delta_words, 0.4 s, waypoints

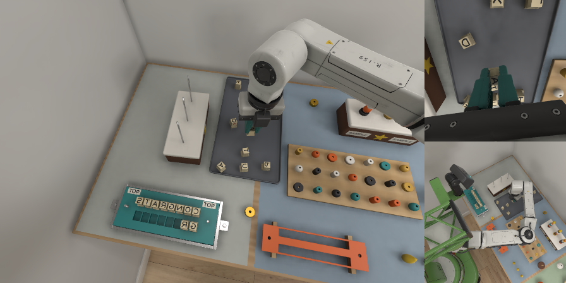R 108 473 271, 0 100 1, 100 0 2, 15. Base. Head 11 64. Camera 1350, 0 90 43, 100 0 0

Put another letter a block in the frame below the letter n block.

R left 61 up 34 near 72 ccw 23 close 7 B500500500 E501500
